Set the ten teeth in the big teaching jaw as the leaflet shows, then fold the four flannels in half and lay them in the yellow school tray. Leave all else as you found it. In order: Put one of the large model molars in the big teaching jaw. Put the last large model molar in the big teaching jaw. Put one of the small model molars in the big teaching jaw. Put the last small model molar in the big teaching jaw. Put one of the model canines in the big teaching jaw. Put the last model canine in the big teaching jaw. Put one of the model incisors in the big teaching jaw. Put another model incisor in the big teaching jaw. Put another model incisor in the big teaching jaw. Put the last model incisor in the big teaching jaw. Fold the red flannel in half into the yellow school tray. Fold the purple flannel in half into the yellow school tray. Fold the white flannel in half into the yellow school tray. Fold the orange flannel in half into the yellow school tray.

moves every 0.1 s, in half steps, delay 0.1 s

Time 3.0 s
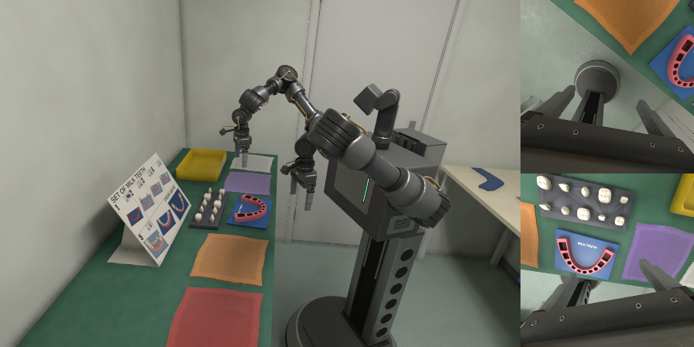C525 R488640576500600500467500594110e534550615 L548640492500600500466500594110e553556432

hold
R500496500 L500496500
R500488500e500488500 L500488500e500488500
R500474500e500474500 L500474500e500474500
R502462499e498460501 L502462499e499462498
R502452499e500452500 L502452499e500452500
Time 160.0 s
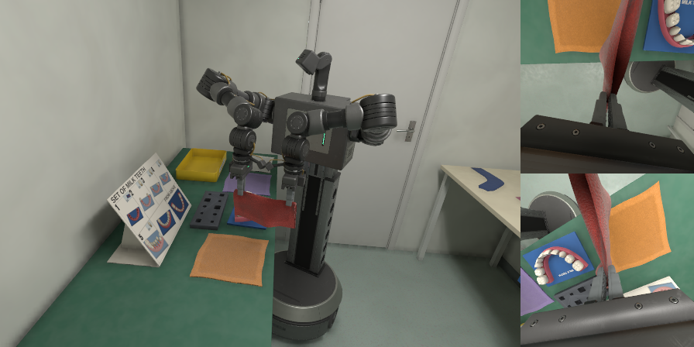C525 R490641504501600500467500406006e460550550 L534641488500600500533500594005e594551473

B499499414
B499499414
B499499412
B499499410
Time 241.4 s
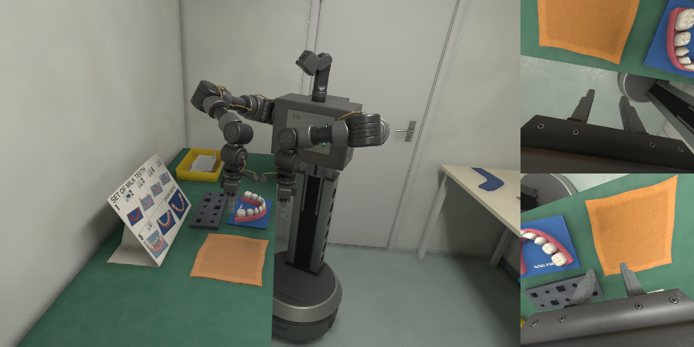C525 R486655499500600500489500401045e455561547 L533655494500600500511500599045e586564473

hold
hold
hold
R488504489 L488504489
R474508474 L474508474
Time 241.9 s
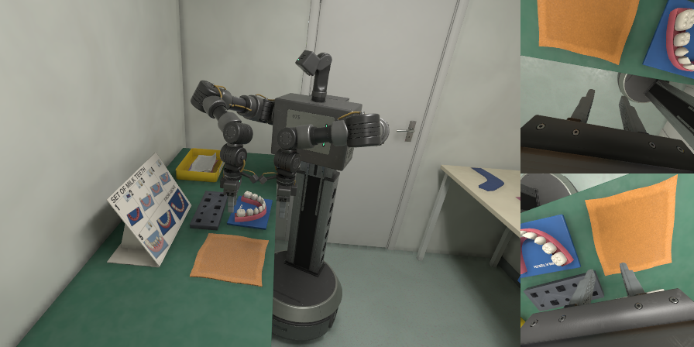C525 R485656499500600500489500401045e455561547 L533656494500600500511500599045e586565473

R461514462 L460514460
R452516454 L454516452
R450518451 L450518451
R447518447 L447518447
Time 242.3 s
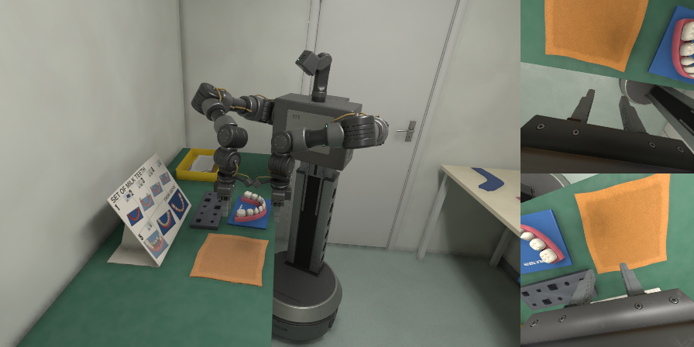C525 R479658493500600500489500401045e456564545 L526658488500600500511500599045e582567474

R450518448 L449518449
R450518451498502501500 L450518451
R458516457 L455516457
R464512465 L464512465498502501500
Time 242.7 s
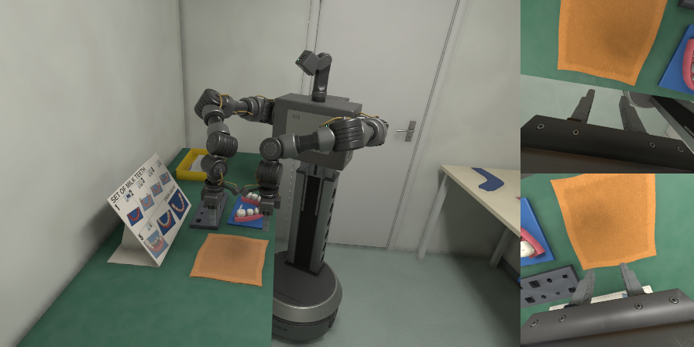C525 R469661483500600500488500401045e460569540 L517661478500600501511499599045e574571478

R479506481 L478506479
hold
R500498500
hold
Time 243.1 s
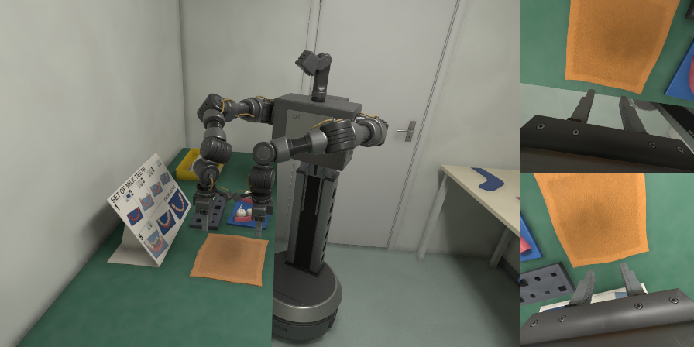C525 R465663479500600500488500401045e463572538 L512663473500600500512500599045e569573481

hold
hold
R500520500500500500503 L499520498500500500503
R500540500 L500540500e491522502
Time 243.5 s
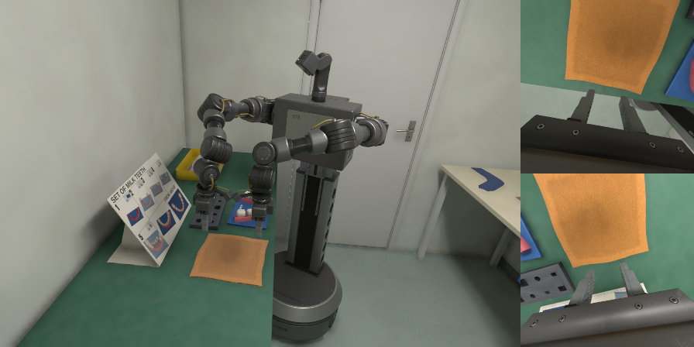C525 R464663479500600500488500401045e463572538 L512663473500600500512500599045e570573481

R498564501 L500562500
R497572500500502500500 L497570500
R498578501 L497578500500502500500
R500574503 L496576501
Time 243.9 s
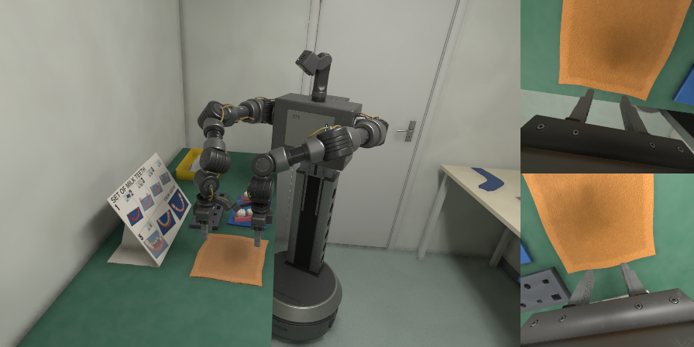C525 R464675479500600500487500401048e463579537 L511674473500600500512500599048e568579481

R500568503 L498568501
R498558501 L498558501
R498550501 L500550500
R500542500 L500544500
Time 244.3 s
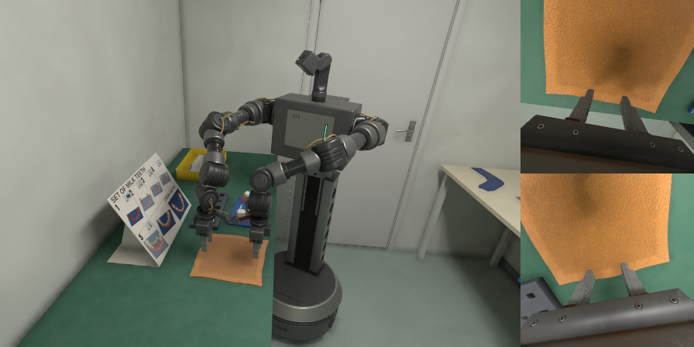C525 R464687479500600500487500401048e464588535 L511687473500600500513500599048e566589482

R500534500 L500534500
R500528500e505530496 L500526500
R500520500e502530499 L500520500
R501514502 L500514500
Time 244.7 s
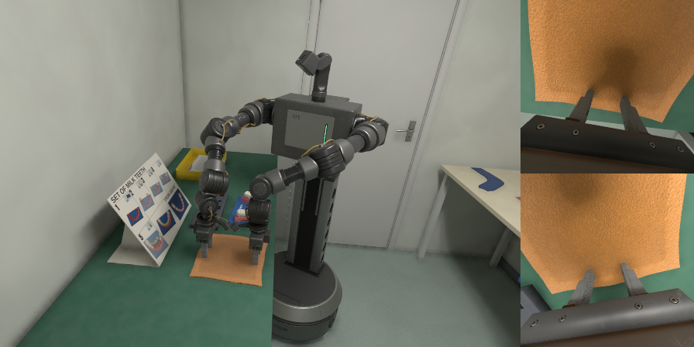C525 R464694479500600500487500401048e466594535 L511694473500600500513500599048e565594483

R500506500 L500508500
hold
hold
R500504500502500499490 L500504500500500500490
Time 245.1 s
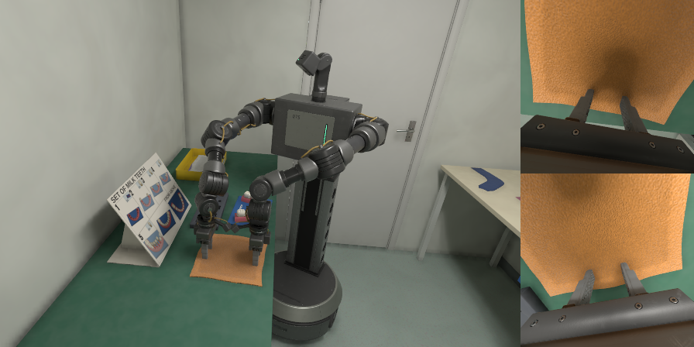C525 R464694479500600500487499401048e466597535 L511694473500600500513500599048e564596484

hold
hold
L500504500
R500504500500500500490 L500504500502500499490
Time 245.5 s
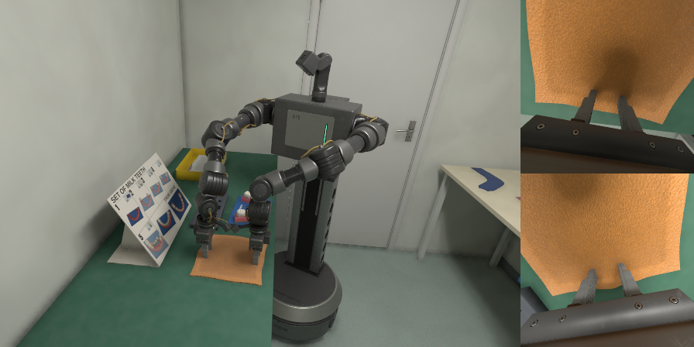C525 R464695479500600500487500401038e466597535 L511694473500600500513500599038e564596484

hold
hold
hold
R500504500500500500490 L500504500500500500490
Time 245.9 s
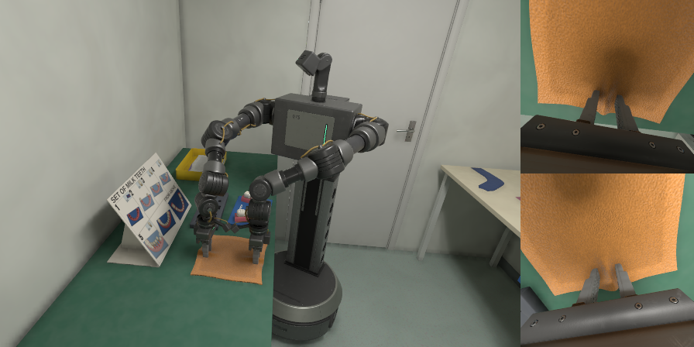C525 R464695479500600500487500401029e466597535 L511694473500600500513500599029e564596484

hold
hold
hold
R498504501500500500490 L500504500500500500490
hold
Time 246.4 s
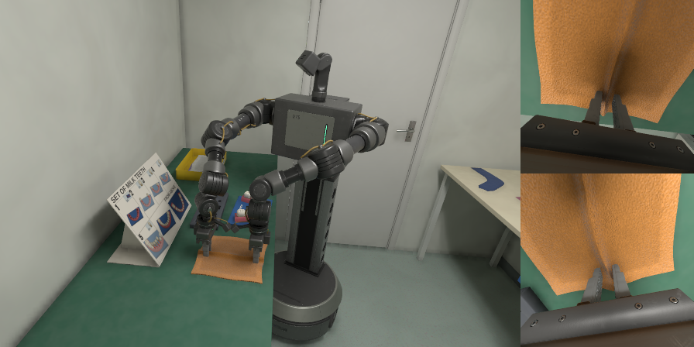C525 R464695479500600500487500401019e466597535 L511694473500600500513500599019e564596484

hold
hold
R500504500502500499495 L500504500500500500495
R500504500502500499495 L500504500500500500495
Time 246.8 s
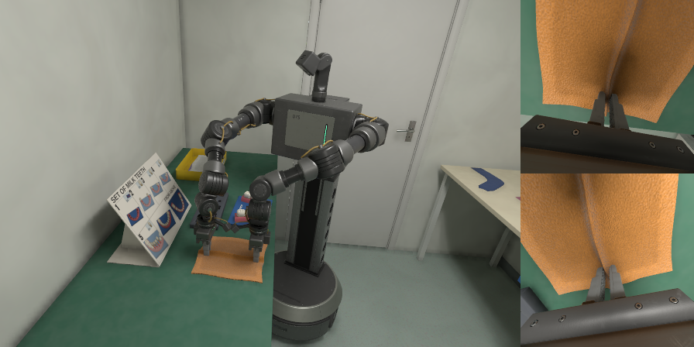C525 R464695479500600499487499401009e466597535 L511694473500600500513500599009e564596484

L501504502
hold
hold
R500504503500500500490 L501504502502500499490
hold
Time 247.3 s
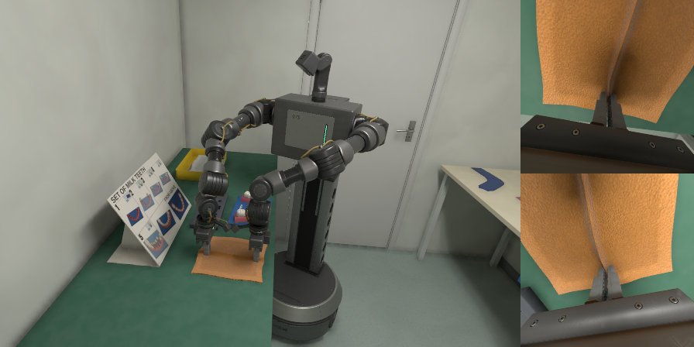C525 R464695479500600500487500401004e466597535 L511694473500600500513501599004e564596484

hold
hold
hold
R501492502 L500492500
R501480502 L500480500
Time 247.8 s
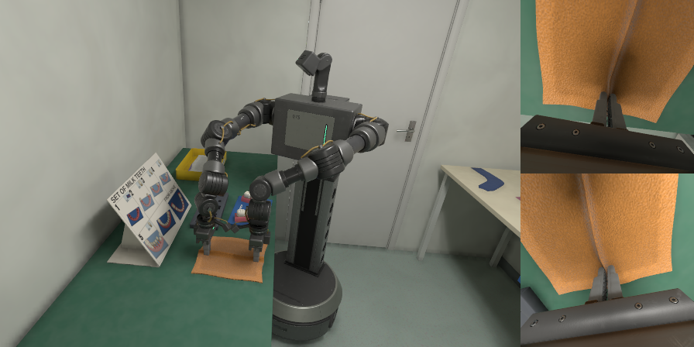C525 R464694479500600499487499401004e466597535 L511694473500600500513500599004e564596484

R500468500 L500468500e502470496
R500464500 L501464502
R503462500 L501464502
R503464500 L501464502
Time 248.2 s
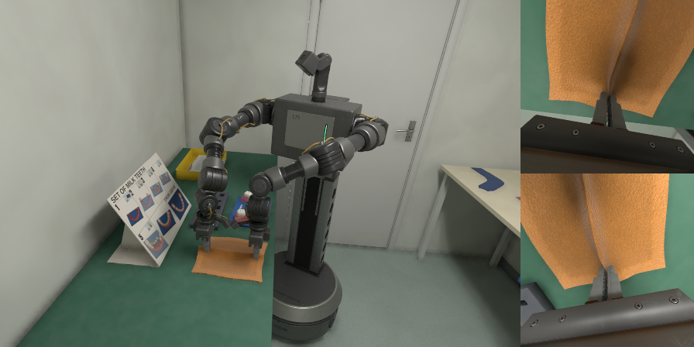C525 R464690479500600500487500401004e464593535 L511690473500600500513500599004e565591483

R500458500 L500456500
R500450500 L499448498
R498442501 L500444500
R501440502 L501442502
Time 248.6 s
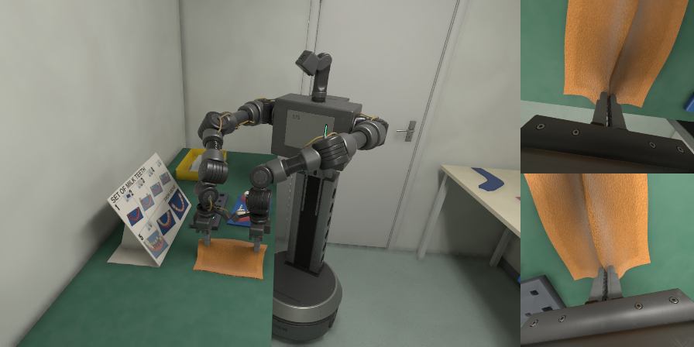C525 R464682479500600500487500401004e463588536 L511682473500600500513500599004e566586482

R500440500 L500440500
R501442502 L500442500
R500442500 L500444500
R500444500 L500444500
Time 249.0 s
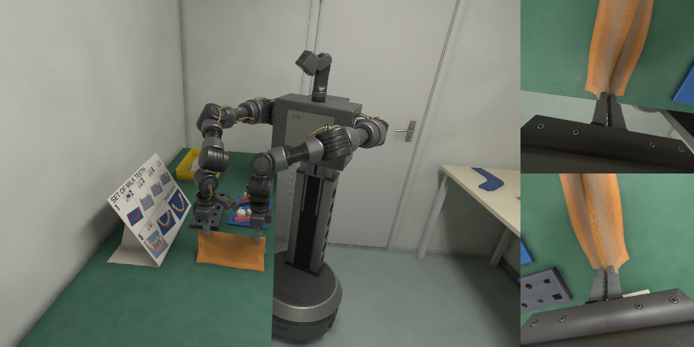C525 R464671479500600500487500401004e461580538 L511671473500600500513500599004e567578482

R500442500 L501442502e508454504
R503444503 L503442503
R517448517501502502500 L517448515500502500500
R533456535e480458524 L532458530
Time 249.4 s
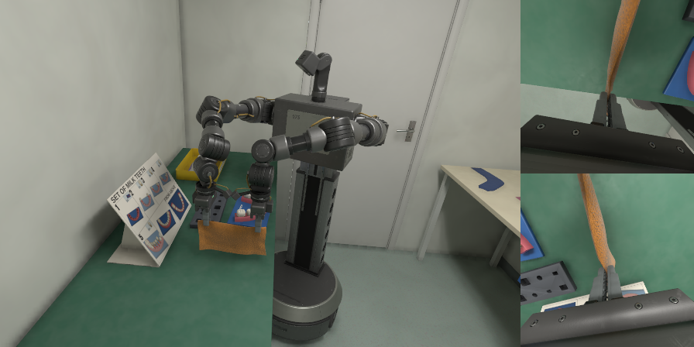C525 R464660479500600500487500401004e461573539 L511660473500600500513500599004e569570482

R545462543500504500500e477452529 L546462538500504500500
R548462546e480450529 L548462541e544456485
R549464548502504499500e483458527 L548462541500504500500e542448492
R548464546e489456524 L547462542e542450495
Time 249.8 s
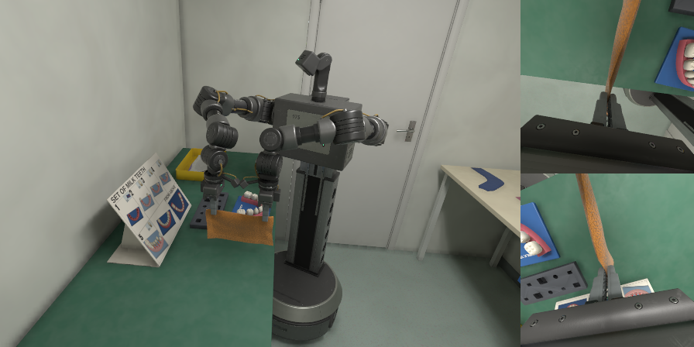C525 R471652486500600500485499401004e458564544 L518652479500600500515500599004e576563479

R548464546502504499500e495456522 L547464542
R546462545e496456524 L547464542502504499500
R548462546500504500500e495464522 L548464541
R544466544 L544464539
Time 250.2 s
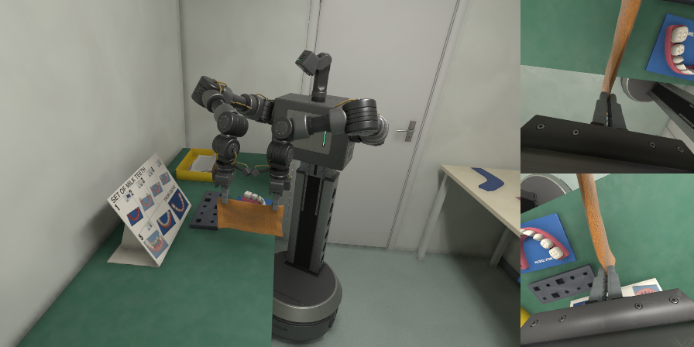C525 R480645495500600500483500401004e456556548 L527645487500600500517500599004e584555477

R529478530 L529476526500502500500
R513490513
L501500502
hold
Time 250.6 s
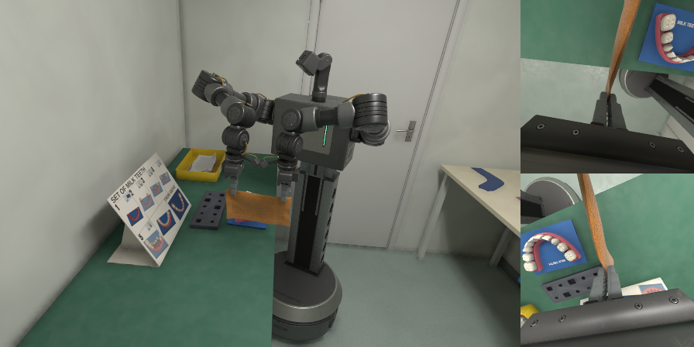C525 R487640501500600500482500402004e455552551 L533640493500600500518500598004e589551477

hold
hold
hold
R501498502 L501498502
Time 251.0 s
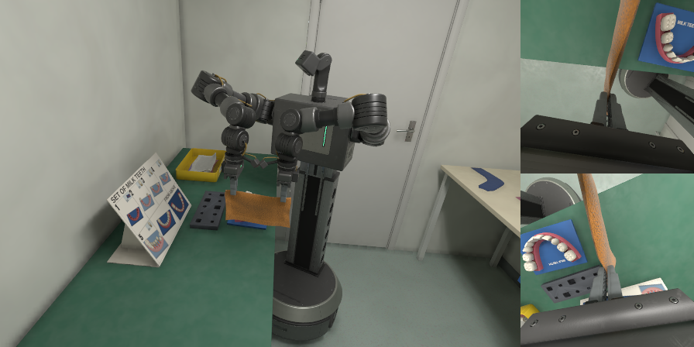C525 R486640501500600500482500402004e455552551 L533640492500600500518500598004e589551477

hold
R501500502500502500500
R501500502
hold
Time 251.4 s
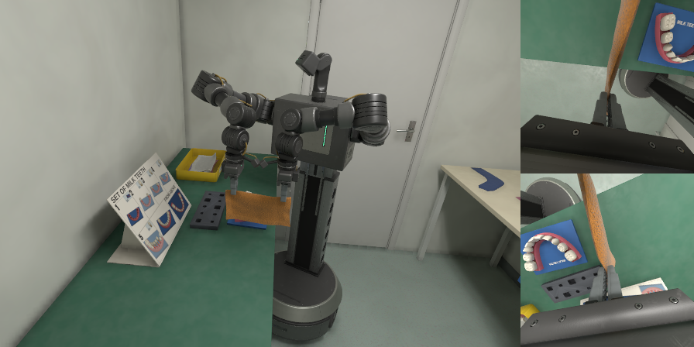C525 R487640501500600500482500402004e455552551 L533640492500600500518500598004e589551477

hold
hold
B500500495
B500500487
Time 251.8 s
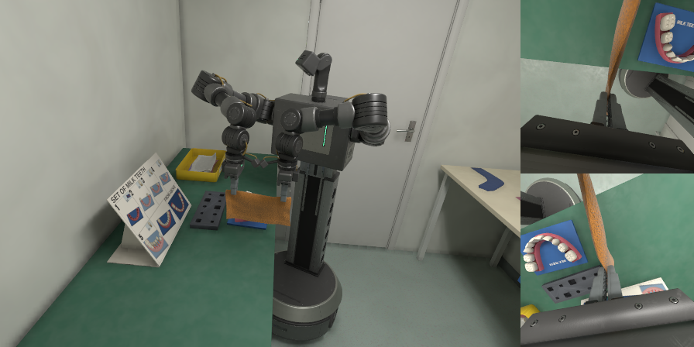C525 R487640501500600500482500402004e455552551 L533640492500600500518500598004e589551477

B500500479
L497500503 B500500471
R497500503 B500500464
L497500503 B500500457
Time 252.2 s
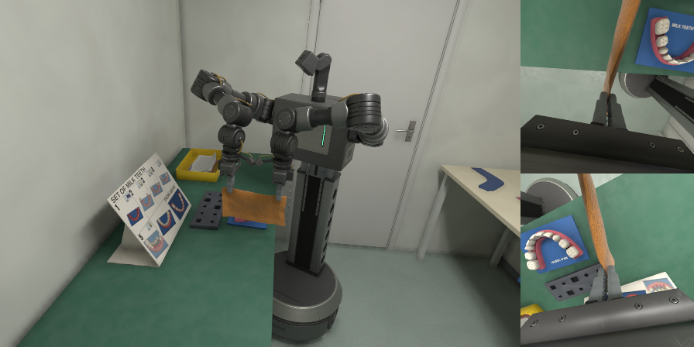C525 R482640506500600500477500403004e453552557 L527640495500600500523500597004e583551476

B500500450
R498498501 B500500444
L500498503499502498500 B500500439
B500500434
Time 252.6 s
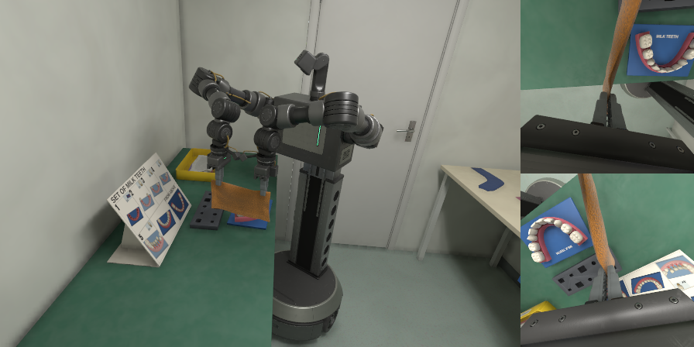C525 R469640520500600500463500407004e448552575 L512640503500600500536500593004e564551477

R500500503 B500500428
B500500424
B500500420
R501500502500502500500 B500500418
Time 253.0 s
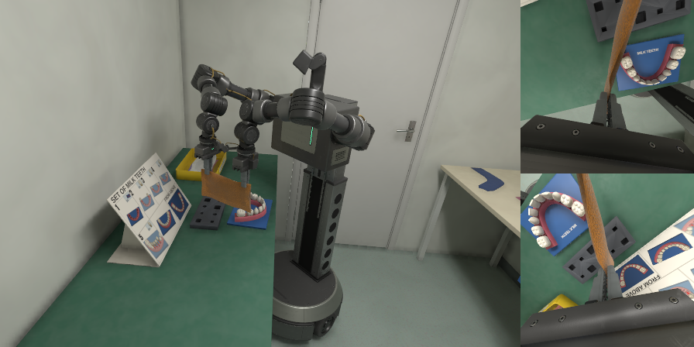C525 R454640544500600500445500416004e445552602 L494640519500600500555500583004e539551483

B500500416
B500500413
L501500502501502502500 B500500412
L500500503 B500500412
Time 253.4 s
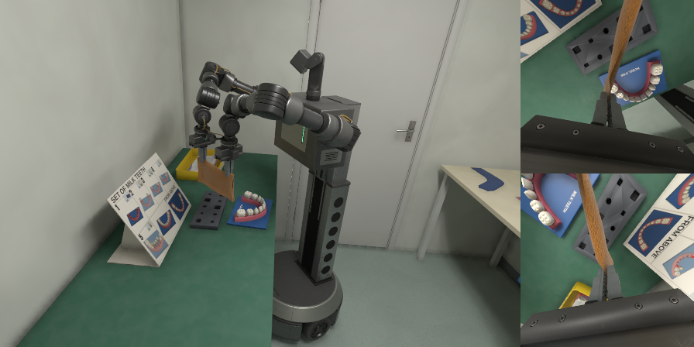C525 R444640576500600500426500433004e449552634 L476640541500600500574500568004e511551496

B500500413
B500500413
B500500416
B500500418
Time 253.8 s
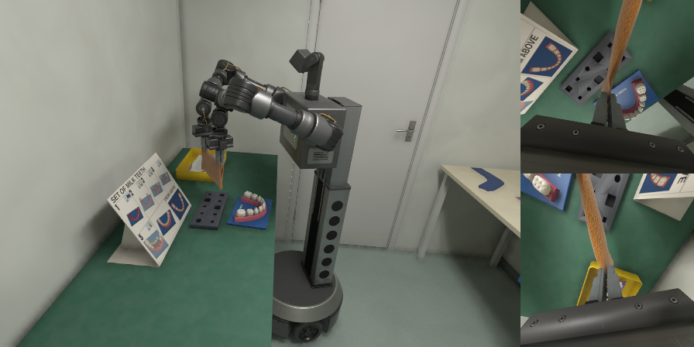C525 R442640610500600500412500453004e461552666 L464640569500600500588500547004e487551515

B500500421
B500500426
B500500431
L500498497 B500500435
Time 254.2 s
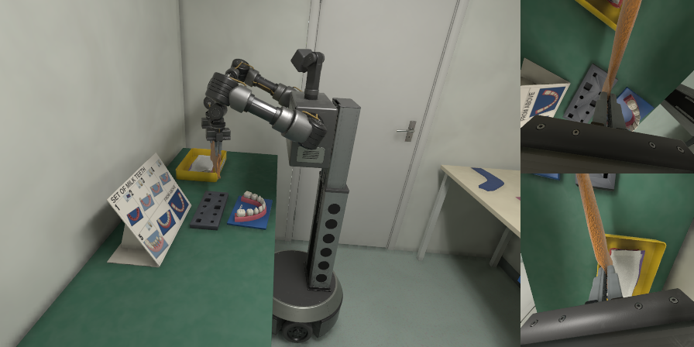C525 R447640641500600500403500475004e479552691 L459640596500600500597500525004e469551538

B500500441
B500500447
R499498498 L502500499 B500500454
L500500497500500500500 B500500460
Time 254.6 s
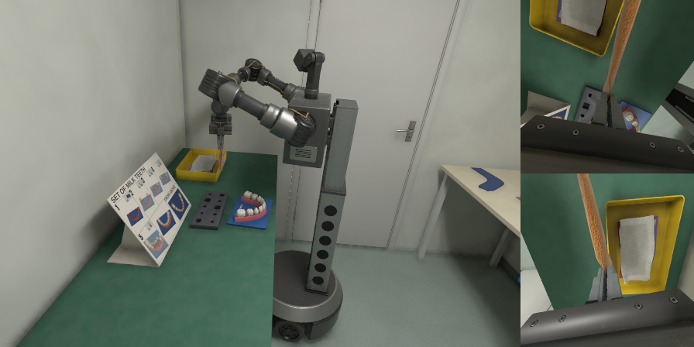C525 R456640663500600500400500492004e496552706 L460640617500600500600500508004e460551558

B500500468
R500500497 B500500475
L500500497 B500500482
R499500496500500500500 L500500497 B500500490
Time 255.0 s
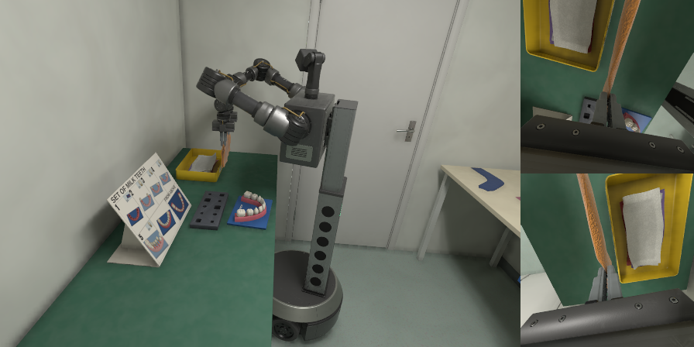C525 R463640675500600500400500502004e507552714 L462640628500600500600500498004e456551570

hold
hold
hold
hold
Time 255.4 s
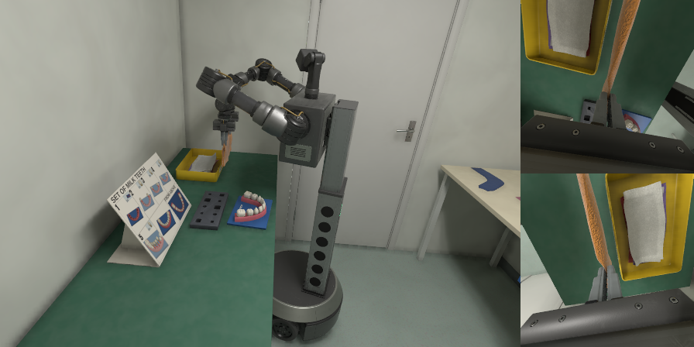C525 R464640676500600500400500503004e509552715 L463640630500600500600500496004e456551572

hold
hold
R473502511501502507500 L472502513501502507500
R445506524500502513500 L442506524500502513500
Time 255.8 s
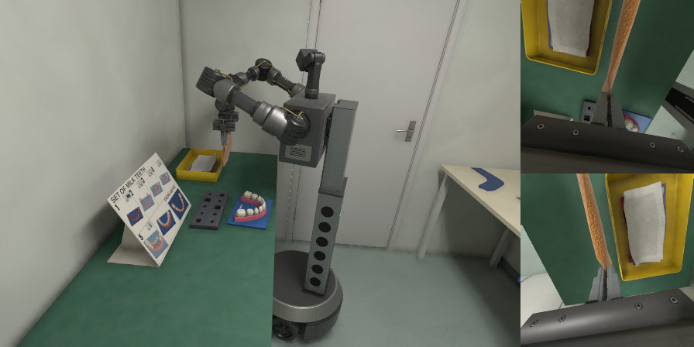C525 R464640676500600500400500503004e509552715 L463640630500600500600500497004e456551572

R425510535501502517500 L422510534501502517500
R422510537501502520500 L420510534499502518500
R424510536501502520500 L421510536501502520500
R425508535501502520500 L421508533501502520500
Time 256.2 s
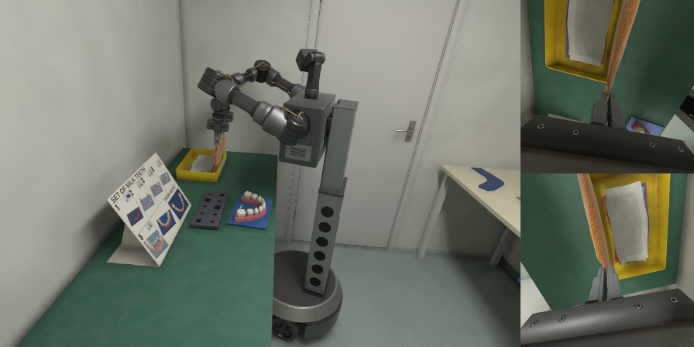C525 R452642682491600500400491504004e507555715 L451642635491600500600509496004e457553577

R424506533502502519500 L421508533502502522500e512508537
R424508533502502519500 L421508533501502520500e513510538
R424510533501504520500 L420508534502502519500e513512538
R425508535502504522500 L421510536502502519500
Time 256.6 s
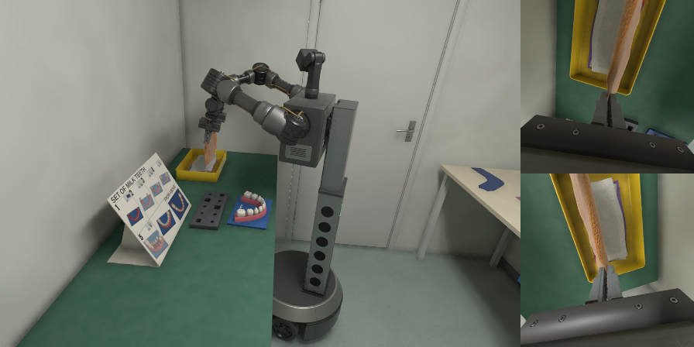C525 R438643688480598501402480505004e505559714 L436643641479598501598521495004e459554584

R425508535502502522500 L421508536502504522500
R425508532502502519500e490522490 L423510532502502522500
R428516522501502520500e484526487 L428516522502502522500
R432526511501502520500 L433526513502500519500
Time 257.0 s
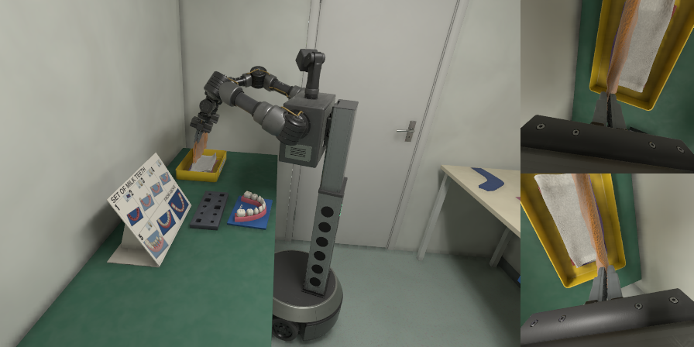C525 R424645695468595502406468506004e503564712 L421645648468595502594532494004e461559591

R443536505501500514500 L441534504501500514500
R454540501 L454542504
R469546500 L468548502
R482548499 L480548501e491550505
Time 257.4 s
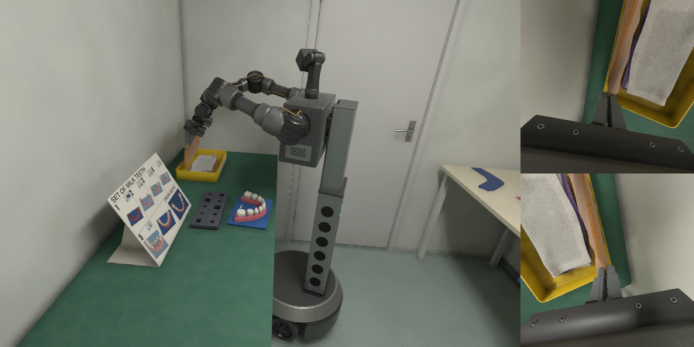C525 R413651696460592503409460507004e499571708 L409651650460592503591540494004e461566595

R491534502 L492534499
hold
hold
hold
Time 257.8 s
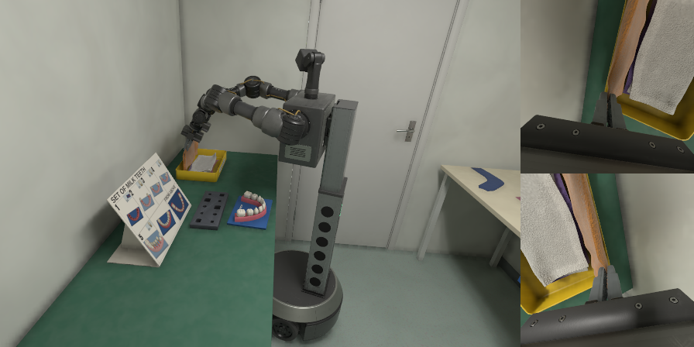C525 R410658697460592503409460507004e497576706 L407658650460592503591540494004e459573596

R502498499
hold
hold
hold
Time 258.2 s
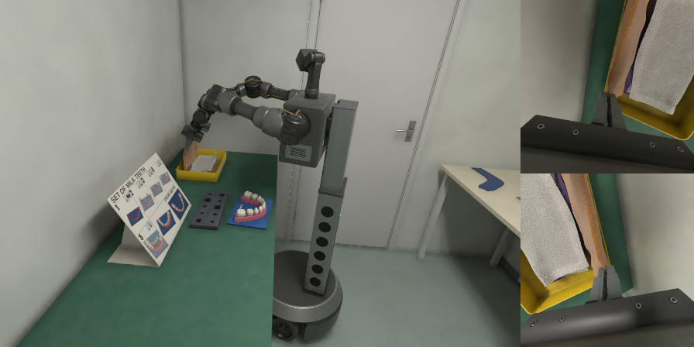C525 R410658697460592503409460506004e497576706 L407658650460591503591540494004e459573596

hold
L498500501
R498500501 L498500501
hold
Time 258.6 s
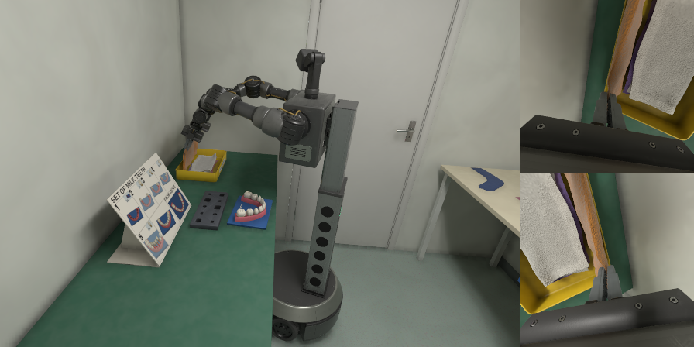C525 R410658696460592503409460506004e497576706 L407658650460591503591540494004e460573596

hold
hold
hold
hold
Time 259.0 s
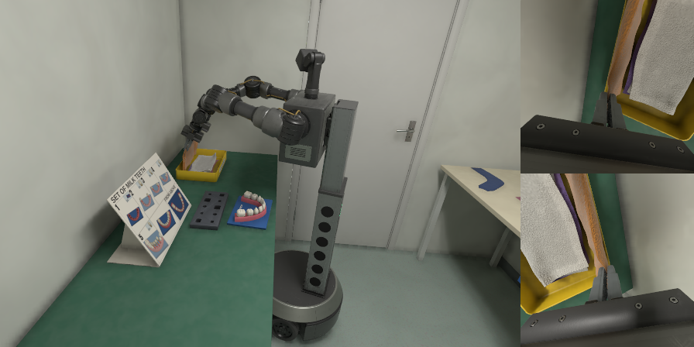C525 R410658697460592503409460506004e496576706 L407658650460592503591540494004e460573596

hold
hold
hold
hold
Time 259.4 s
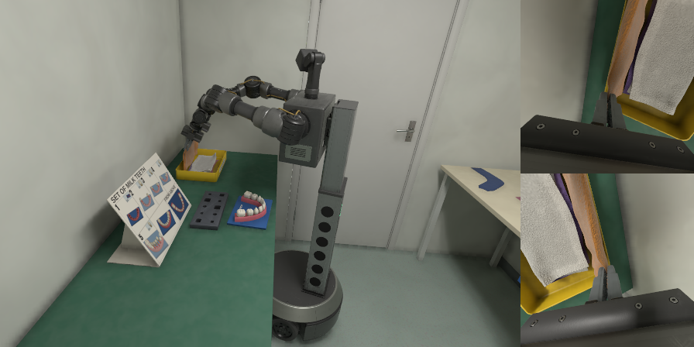C525 R410658697460592503409460506004e496576706 L407658650460592503591540494004e460573596

hold
hold
hold
hold
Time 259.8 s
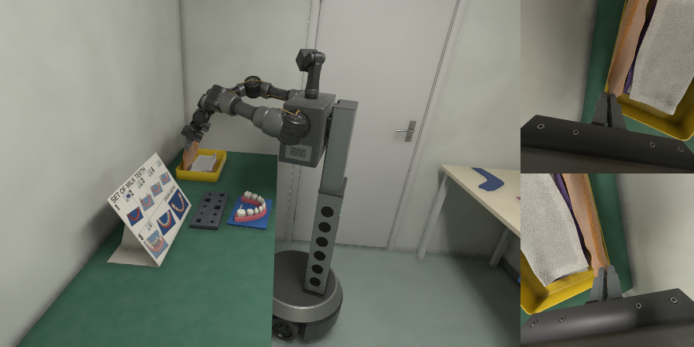C525 R410658697460592503409460506004e496576706 L407658650460591503591540494004e460573596

hold
hold
R510506500 L510506500
R520514499 L517514499
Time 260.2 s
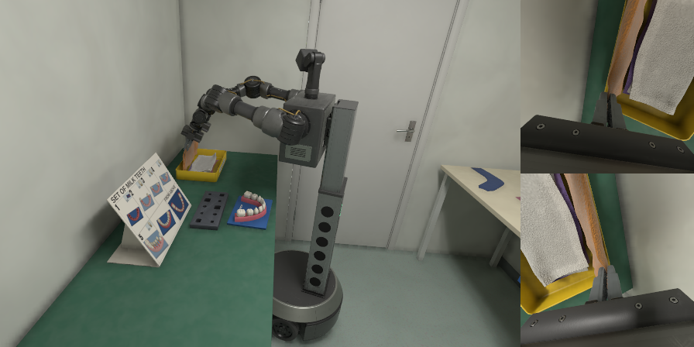C525 R410658697460592503409460506004e496576706 L407658650460591503591540494004e460573596

R527522499 L526524497
R528528500 L529528497
R532530498 L532528498
R534528498 L534526498
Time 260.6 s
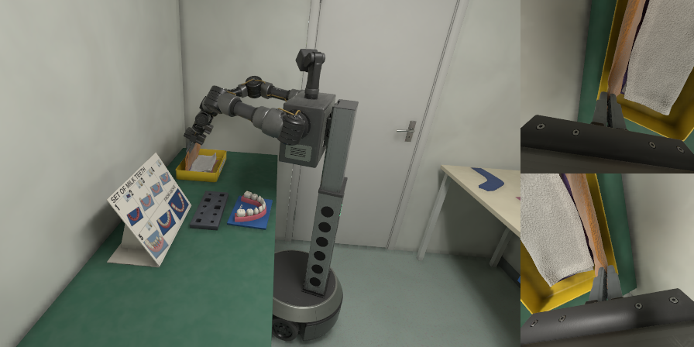C525 R414662696460591503409460506004e498577710 L411662650460591503591540494004e459574595

R536526497 L534526498
R536524497 L537526498500500500500
R536524497499500498500 L536524497
R534524498e509502518 L536524497499500498500
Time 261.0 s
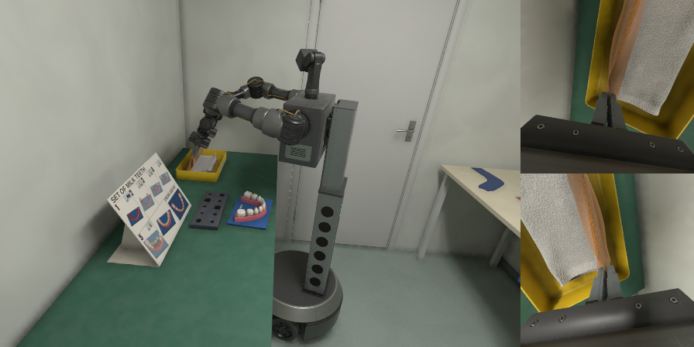C525 R421667696460591503409460507004e501579715 L417667649460591503591540494004e458576594

R534526498 L534524498
R534524498500500500500 L536526497
R537526498 L536526497500500500500
R536524497 L537526498502500499500
